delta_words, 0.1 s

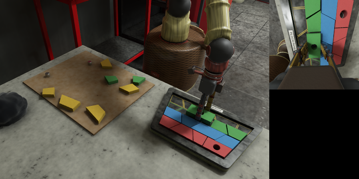R 286 640 640, 0 100 -1, -59 -1 -81, 51. Base. Camera 709, 1 64 77, 100 -2 0

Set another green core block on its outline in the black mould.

R down 8 near 1 tipnear 2 tipleft 2 close 8 B500500500
